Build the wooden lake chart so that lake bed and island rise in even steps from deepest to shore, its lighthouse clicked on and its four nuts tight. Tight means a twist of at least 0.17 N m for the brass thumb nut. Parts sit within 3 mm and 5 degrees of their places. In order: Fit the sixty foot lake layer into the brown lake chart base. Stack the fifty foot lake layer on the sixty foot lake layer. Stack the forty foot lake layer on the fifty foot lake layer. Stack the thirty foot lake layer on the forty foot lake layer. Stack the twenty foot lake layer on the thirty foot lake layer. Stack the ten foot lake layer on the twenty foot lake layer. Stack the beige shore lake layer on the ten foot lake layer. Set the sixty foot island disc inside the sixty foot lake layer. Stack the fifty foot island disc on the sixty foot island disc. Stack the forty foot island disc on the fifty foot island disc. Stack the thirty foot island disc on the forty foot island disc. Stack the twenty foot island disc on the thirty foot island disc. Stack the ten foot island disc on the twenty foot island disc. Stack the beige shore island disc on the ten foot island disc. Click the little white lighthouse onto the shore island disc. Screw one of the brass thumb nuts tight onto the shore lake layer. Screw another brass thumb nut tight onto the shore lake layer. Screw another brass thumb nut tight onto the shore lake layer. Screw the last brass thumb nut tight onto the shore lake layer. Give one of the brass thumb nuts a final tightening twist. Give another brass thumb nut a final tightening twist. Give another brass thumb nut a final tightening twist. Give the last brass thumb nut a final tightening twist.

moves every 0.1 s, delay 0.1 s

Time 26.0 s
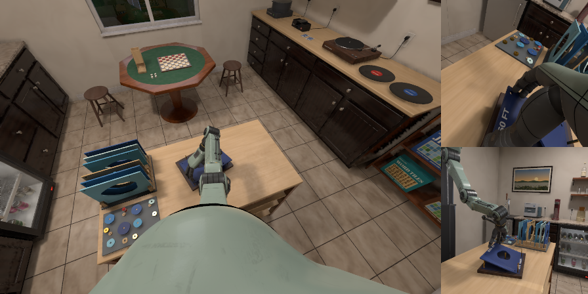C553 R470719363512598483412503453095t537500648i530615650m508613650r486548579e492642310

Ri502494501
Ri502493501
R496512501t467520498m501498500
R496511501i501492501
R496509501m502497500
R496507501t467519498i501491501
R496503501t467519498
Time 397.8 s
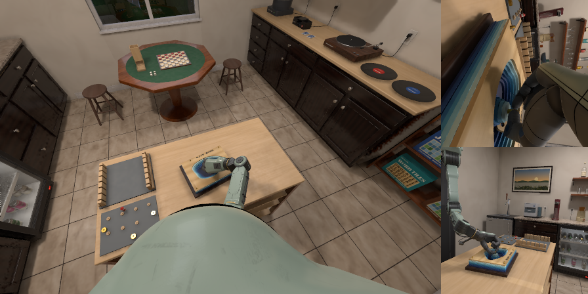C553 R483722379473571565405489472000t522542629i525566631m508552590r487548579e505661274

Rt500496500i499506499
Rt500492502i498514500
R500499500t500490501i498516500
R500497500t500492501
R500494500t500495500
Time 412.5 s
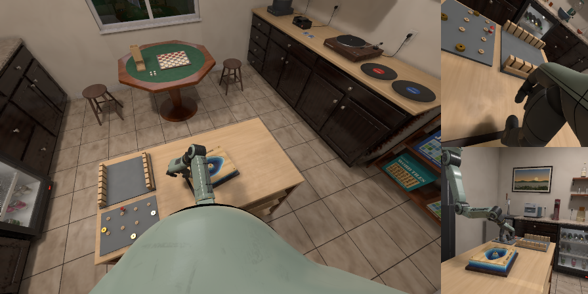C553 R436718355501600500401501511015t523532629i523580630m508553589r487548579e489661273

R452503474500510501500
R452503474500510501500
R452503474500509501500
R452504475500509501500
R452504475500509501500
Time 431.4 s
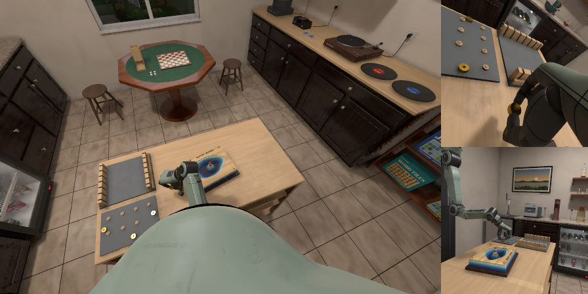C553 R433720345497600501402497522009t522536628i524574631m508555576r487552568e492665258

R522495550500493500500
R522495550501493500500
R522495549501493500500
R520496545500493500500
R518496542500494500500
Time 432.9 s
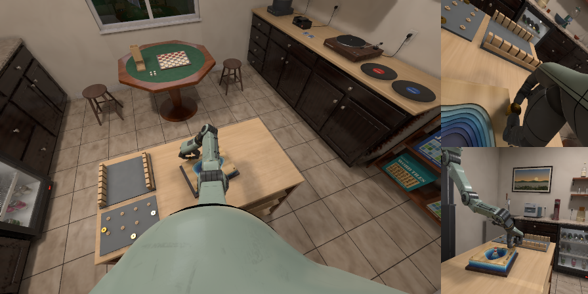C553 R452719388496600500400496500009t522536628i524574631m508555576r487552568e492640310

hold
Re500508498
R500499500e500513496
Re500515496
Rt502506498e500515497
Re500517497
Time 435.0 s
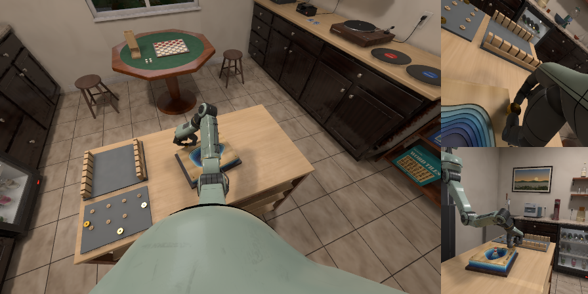C553 R452683388496600501400496500009t523536629i524574630m508555576r487552568e492642308

Re500507502
R500501500
Re500503501
hold
hold
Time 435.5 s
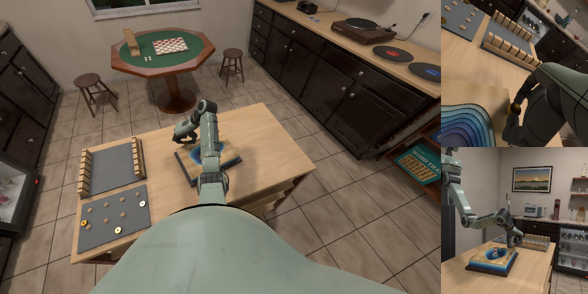C553 R452679388496600500400496500009t523536629i524574630m508555576r487552568e492641309

hold
hold
R500502500
R500503500
R500505500
R500506500
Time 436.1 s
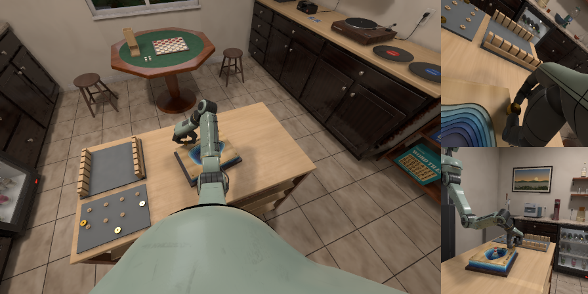C553 R452679388496600500400496500009t523536629i524574630m508555576r487552568e492641309

R500506500
R500506500
R500505500
R500503500
R500501500
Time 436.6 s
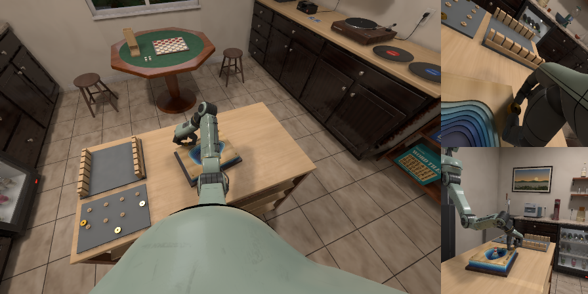C553 R452683388496600500400496500009t523536629i524574630m508555576r487552568e492642309

hold
hold
R500500499501506501500
R500500498501513501500
R501500498501523500500
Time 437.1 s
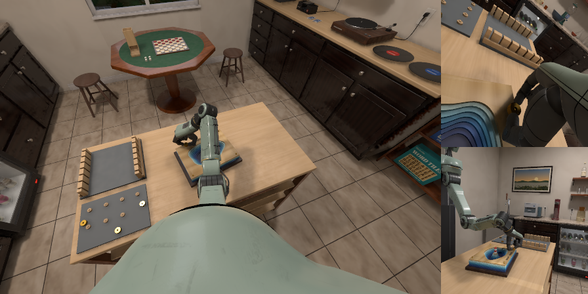C553 R452683388495600501400495506009t522536629i524574630m508555576r487552568e492643307

R501500499502532499500
R501500498501537500500
R501500498500538500500
R501500498500537500500
R500500498501536500500
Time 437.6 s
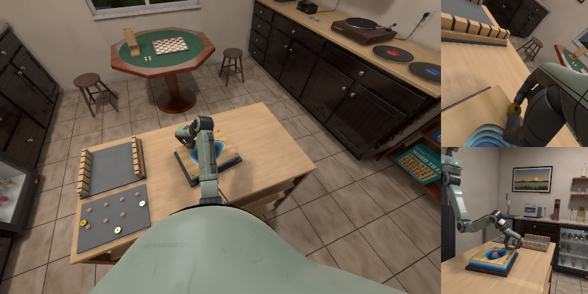C553 R453683387498600504423496564009t522536629i524574630m508555576r487552568e491654291

R500500498500535500500
R500500498499535502500
R500500498499534503500
R500500498500534504500
R499500498500534505500
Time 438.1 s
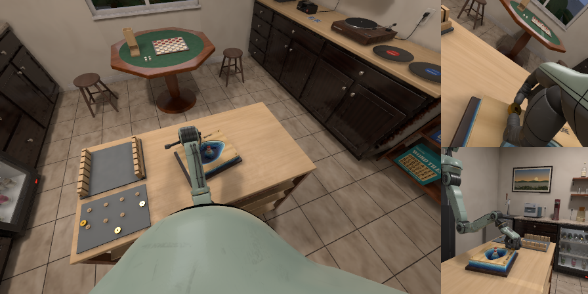C553 R453683387497600504478496598009t522536629i524574630m508555576r487552568e487658280

R499500498500534506500
R499501498501534507500
R499501498502534507500
R498500498502533506500
R498500498503534505500
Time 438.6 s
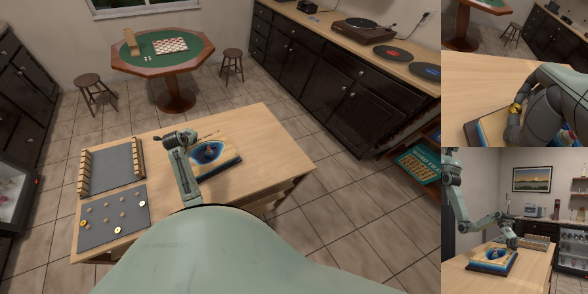C553 R453683387488599511542496591009t522536629i524574630m508555576r487552568e483659277

R498501498503535504500
R497501498503536503500
R497500499503538502500
R497500499502538501500
R497500499500537500500
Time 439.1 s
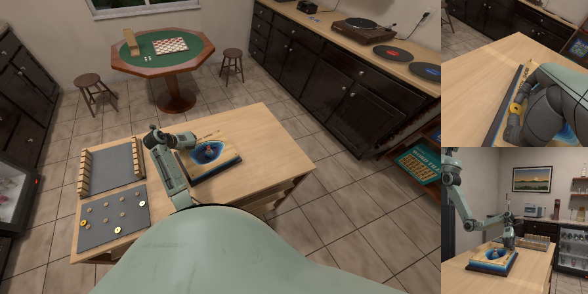C553 R453683387493597524590496544009t522536628i524574630m508555576r487552568e474655283

R497500500499533499500
R498500500498523499500
R498499500498514500500
hold
hold
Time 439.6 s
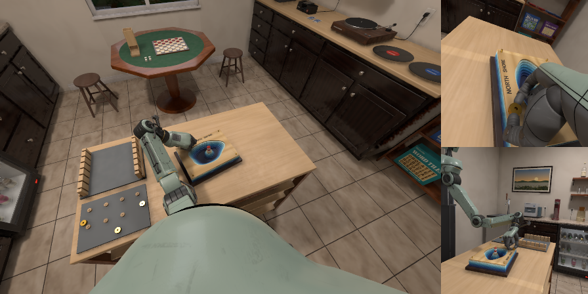C553 R453683386504597524600496500009t522536628i524575630m508555576r487552568e464645296

R499499500t502504499i501493497
R500498500500499500500t501502500i501497499
R500498500500498500500t500499500i500501500
R500498500500498500500
R500498500500495500500t500499499
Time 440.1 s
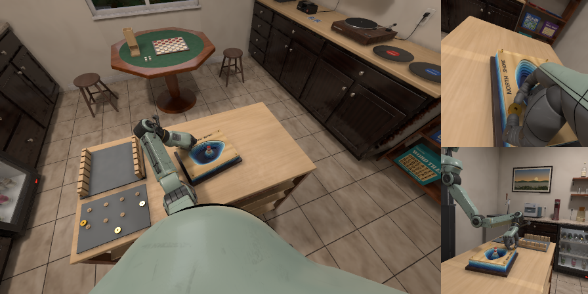C553 R453683386503597524600496502011t522535629i524576631m508555576r487552568e465645295

R500498500501490500500i500501500
R501499500501480500500t500497500i500503499
R501499500501471500500t500497500i500504499
R501499500500466499500i499504499m500500501r500500501
R501500500499463499500i499502500m500499506r500498505
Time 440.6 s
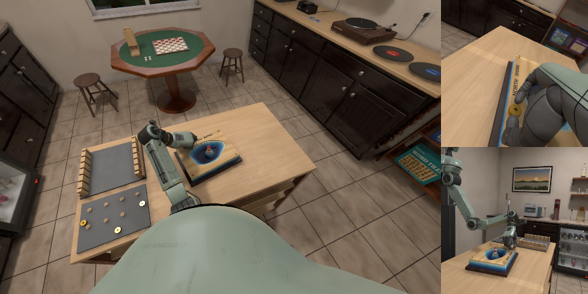C553 R453682387494597524593496537016t522532628i524579630m508555576r487552568e470651288

R502501500497463498500m500500507r500499506
R502500501497464497500i500500501m500500507r500499506
R501500502497465496500m499500506r500499506
R501500501497466495500m499499505r500498505
R500500501498467494500m500499505r500498504
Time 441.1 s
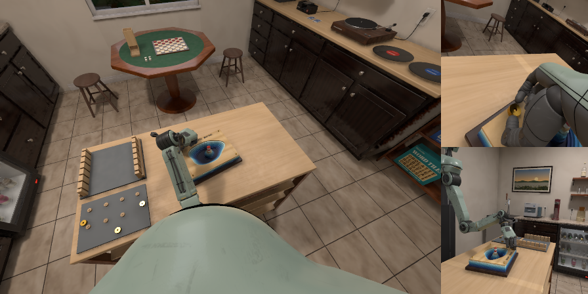C553 R453682387488599511548496588016t522532628i523581630m508554586r487550577e481658278

R500500501498467493500m500499503
R500500501499466492500
R500499501500466493500
R500500501501466494500
R500500501501466495500
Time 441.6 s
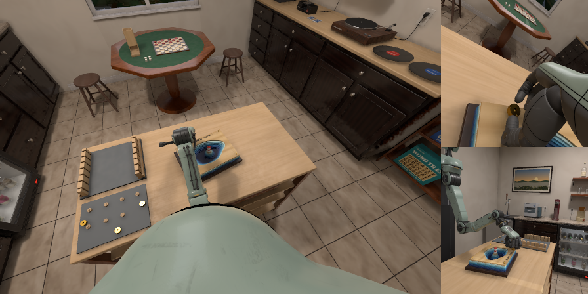C553 R453682387498600504484495599016t522532628i523581631m508553589r487548579e486659279

R500500501501467496500
R500500501503467495500
R500500501505466493500
R499500500507466493500
R499500500509466493500
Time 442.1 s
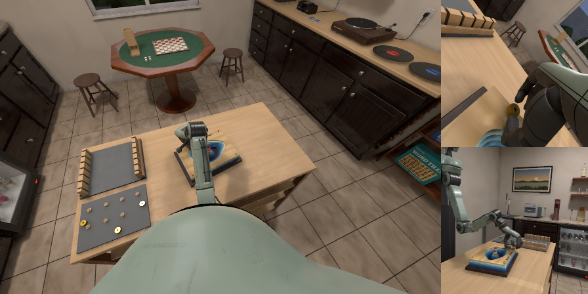C553 R453682387505599512428496569016t522532628i523581631m508553589r487548579e489657284

R500500499510466494500
R500500499510466496500
R500500500509465498500
R500500500509464499500
R500501500506463500500
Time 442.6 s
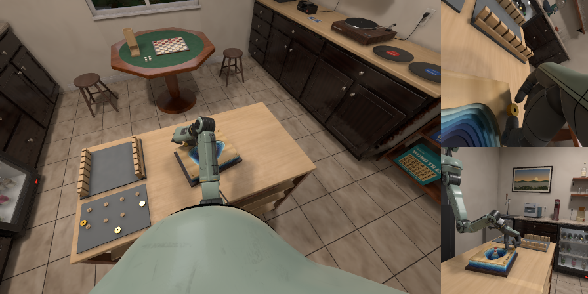C553 R453681388498595533400495509016t522532628i523581631m508553589r487548579e492654290

R500501500503463500500
R500501501500465500500
R500503501498469499500
R500502500497476498500
R500501500497484498500
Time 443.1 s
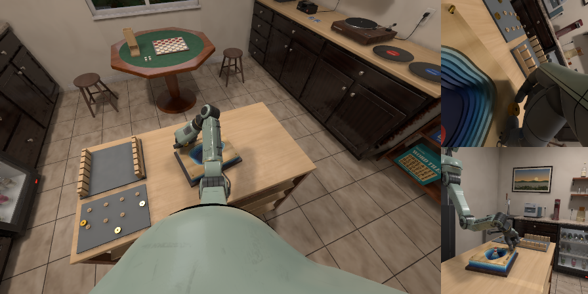C553 R451682388478593528415496447016t522532628i523581631m508553589r487548579e493644306

R500500500498491499500
hold
hold
hold
R499500500500501500500t500503500i500496500
Rt500505500i500495500
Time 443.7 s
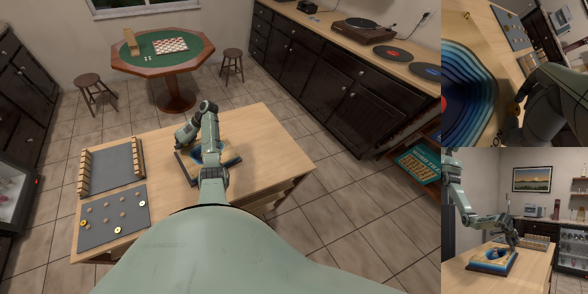C553 R451683388476594523422495438016t522532628i523581631m508553589r487548579e492638313

R500501499500501500500i500495500
Rt500501500i501495500
R500500500500501500500t500499500i500499499
Rt501502499i501497498m500500497r500500497
R500500500501504500500t501506498i501495497m500500496r500500496
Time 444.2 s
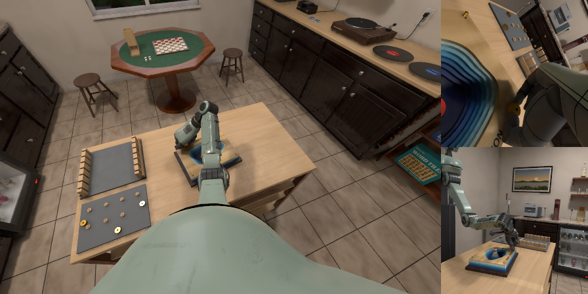C553 R451683388476594524421495439010t522534628i524575630m508553589r487548579e492639312

R500500500502509500500t501506497
R500500500502518501500t501508498i501493498m500500496r500500497
R501500499502527502500m500500496r500500497
R501500499501533501500t501507498r500500497
R500500500499537500500i501493497m500500496r500501497
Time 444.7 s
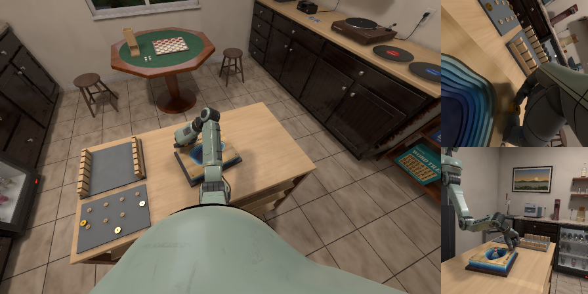C553 R452683388484593533405495468008t522536628i524574630m508553583r487548574e493647302

R500500500496537500500r500501497
R500500500494536500500m500500496r500501497
R500500500492536501500
R501500500490535503500m500501497r500501498
R501500500490535505500
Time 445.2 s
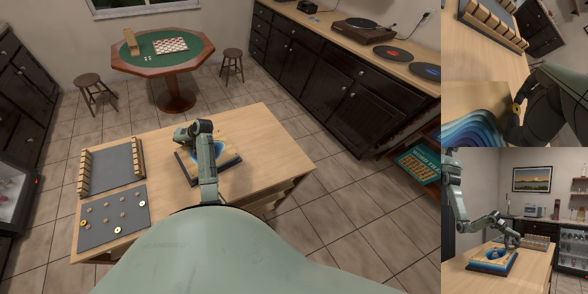C553 R453683388505597524407496536008t522536628i524574630m508553578r487550569e491655288

R501500500491535506500
R501500499492534507500r499502499
R501501499493535508500
R501501499495535507500
R500500498497534505500
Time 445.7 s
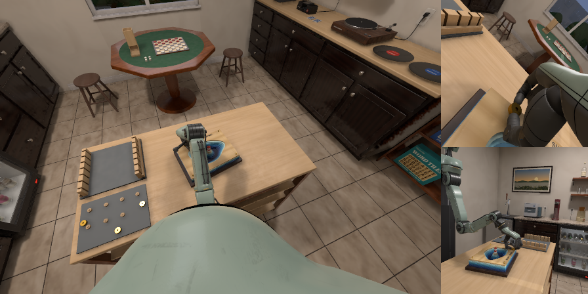C553 R453683387501600506449495586008t522536628i524574630m508554576r486552568e489658282

R500500498499533504500
R500501498499533505500
R500501498499533506500
R500501498500533506500
R500501498501534506500
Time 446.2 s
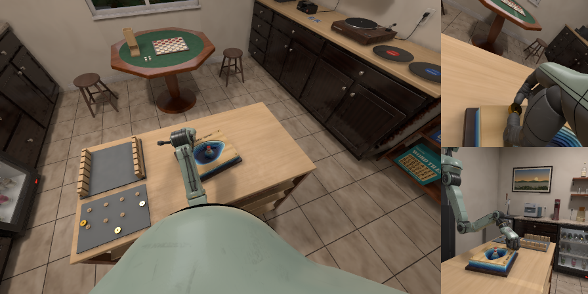C553 R453683387492600505511496599008t522537628i524575630m508554576r486552568e485659278

R500501498502534507500
R499501498503534506500
R499501498503535505500
R498501498503536504500
R498501498503536502500
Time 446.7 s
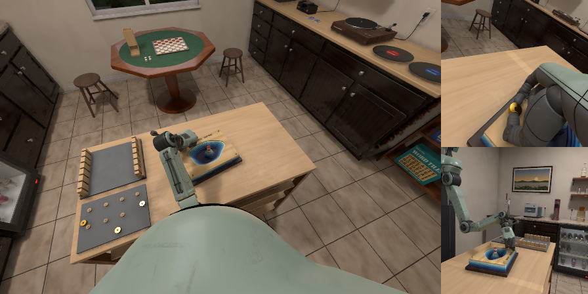C553 R453683387487598518570496572008t522537628i524575630m508554576r486552568e480658278

R498501499502537501500
R498500499501535500500
R498500499500527499500
R498500500499518500500
R499500500499509500500
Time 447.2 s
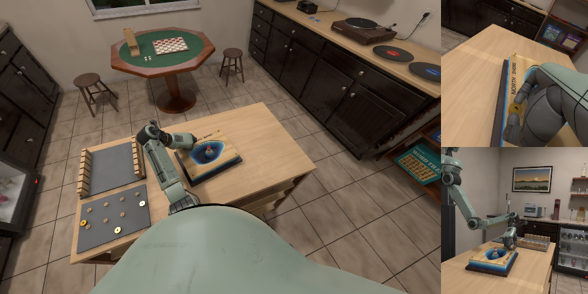C553 R453683386499597526598495520008t522537628i524575630m508554576r486552568e469650289

hold
hold
R500499500499499500500t501505498i501495498
R500498500t500501499i500498499
R500498500500499500500t500499500i500501500
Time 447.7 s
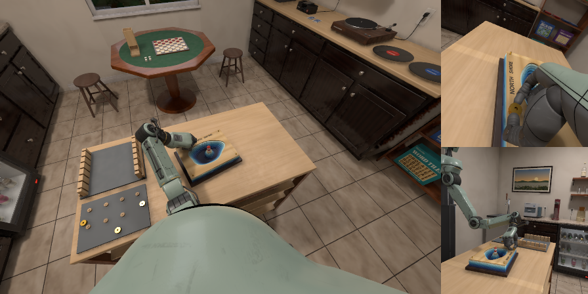C553 R453683386500597525599496516008t522537628i524575630m508554576r486552568e467649291

R500498499500498500500
R501498499500494500500t500499500i500501500
R501498500500488500500t500499500
R501498500500478500500t500496501i499503500
R501499500499468500500t500495500
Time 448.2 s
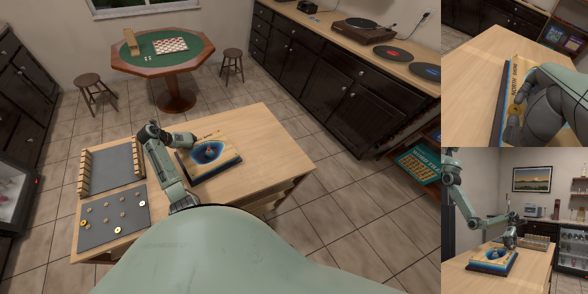C553 R453682387497597524595496530011t522535629i523577631m508554576r486552568e469650289

R501499500498463499500t500497500i500504500m500500501r500499501
R502499501498462498500m500499506r500498505
R501500502497464496500t500501500m500498509r501497508
R500500501497465495500m500498509r501497508
R500500501497466494500m500500507r500499506
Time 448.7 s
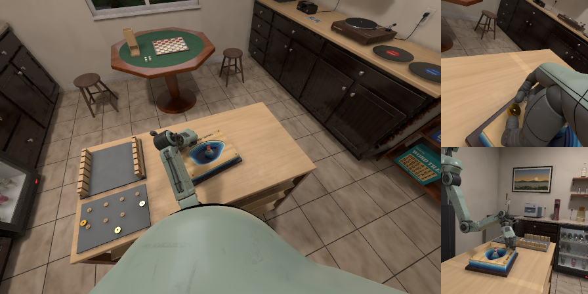C553 R453682387488599513554496584016t522531629i523581631m508552583r486549574e480658279

R501500501498467494500r500500504
R501500501498467493500m500501503
R500500501499467493500
R499499502500467494500r500500501
R500500501501466495500
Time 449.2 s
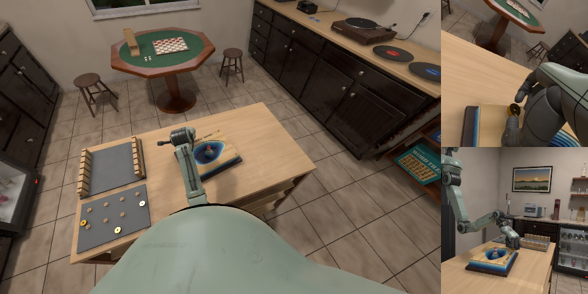C553 R453682387497600504493496600016t522532629i523581631m508552589r487549579e485659278

R500500500502466496500
R500500501503466495500
R500500501504466494500
R500500500506466493500
R499500500508466492500
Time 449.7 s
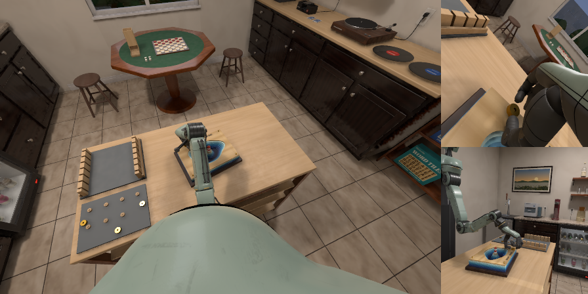C553 R453682387505599512428495570016t522532629i523581631m508552590r487549580e490657284

R499499500509466493500
R500500499509466495500
R500501500510465497500
R500500500509464498500
R501500500507464499500
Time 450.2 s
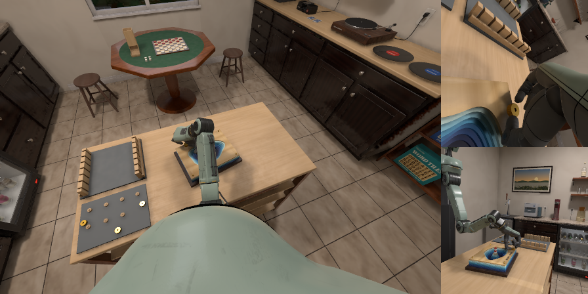C553 R453682388501595531401495516016t522532629i523581631m508552590r487549580e492655288

R500500500505464500500
R500500500502464501500
R500501500499466500500
R500502501497469498500
R499503501495472497500
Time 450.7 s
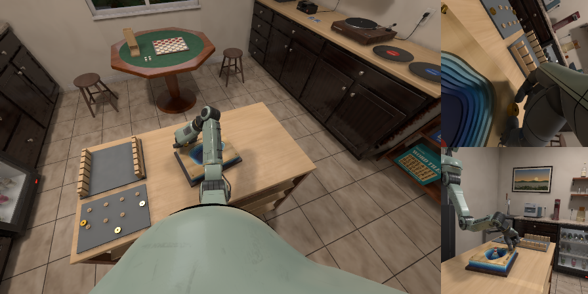C553 R452682388479593530413496452016t522532629i523581631m508552590r487549580e493646304

R499502500495477497500
R500501499497484497500
R500500499498491497500
hold
hold
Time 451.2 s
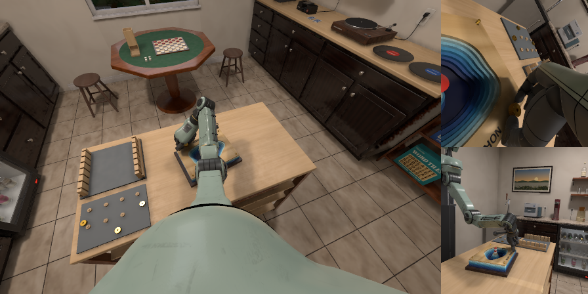C553 R451683387476596516433495426016t522532629i523581631m508552590r487549580e490632318

R500500500500500500500
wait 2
R500500501500501500500t501503500i500497500
Rt500505500i500495500
R500500500501501500500i500495500
R500500500t500503500i500495500
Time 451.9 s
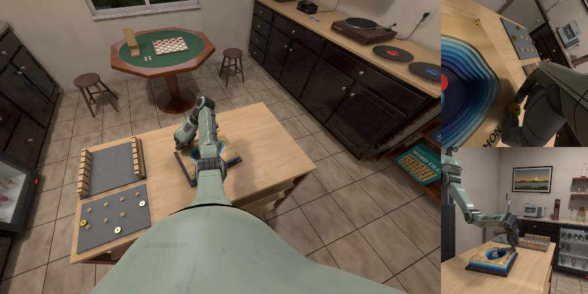C553 R451683387476596517432496427011t522535629i523578631m508552590r487549580e490632319

R500500500500501500500t500499499i500499499
Rt501501498i501497498m500500498r500500498
R500500500500503501500t501504498i501495497m500500496r500500496
R500500500501507502500t501506498i501494497
R501500500503514502500t501507498i501493498m500500496r500500496
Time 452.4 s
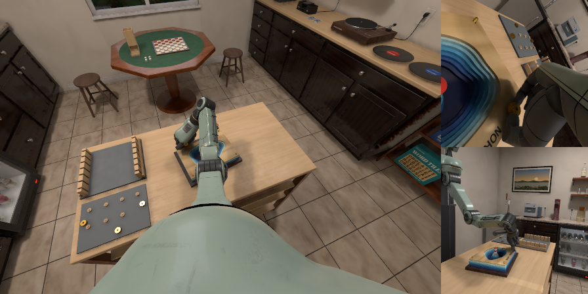C553 R451683388476595518429495430009t522536628i524575630m508553587r487549577e491633317

R501500499504521502500t500505499i500495499m500500496r500500497
R501499499504526503500t500503499i500496499m500500496r500500497
R500500500503530502500t501504499i501495498m500500496r500501497
R500500500501534501500t501505498i501494498m500500496r500501497
R500500500499536500500t501506497i501493497m500500496r500501497
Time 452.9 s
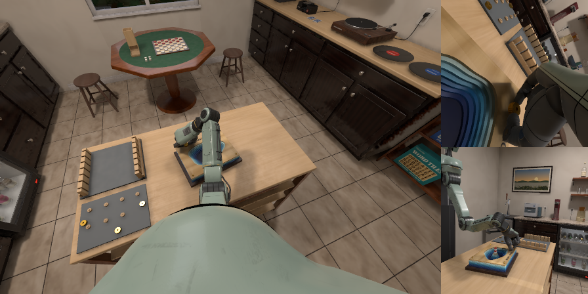C553 R452683388485593533405496469008t522536628i524575630m508553581r487549572e493647302

R500500500496536500500t501507497m500500497r500501497
R500500500493536501500m500501497r500501497
R501500500491536502500r500501498
R501500500490535503500r500501499
R501500500491534505500
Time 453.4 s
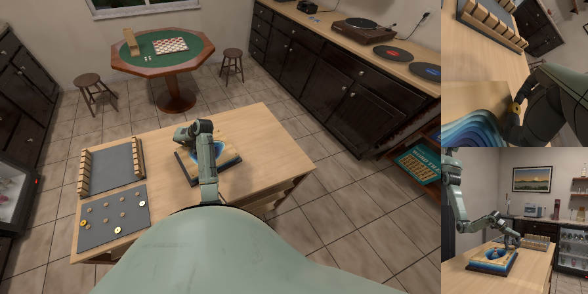C553 R453683388505597524407495537008t522537628i524574630m508554576r486551568e491655288

R501500500491534506500
R501500499492533507500
R500500499493533507500
R500500499495533506500
R500500499498533505500
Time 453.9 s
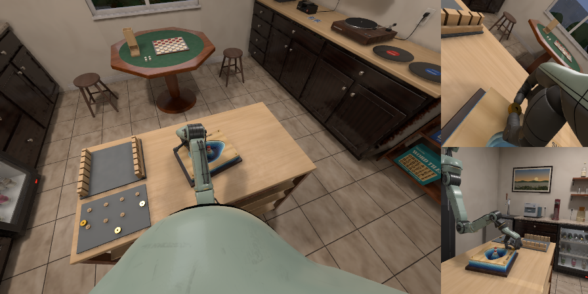C553 R453683387501600506449496586008t522537628i524575630m508554576r486552567e489658282

R500500499499534505500
R500500498499534505500
R500500498499533506500
R500500499500533507500
R500500498501534507500
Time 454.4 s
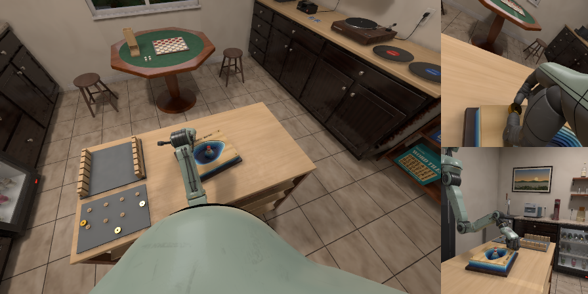C553 R453683387492600505511495599008t522537628i524575630m508554576r486552567e485659277

R500500498502534506500
R499501499502533506500
R499500498503534505500
R499500498503536504500
R498501499503537503500
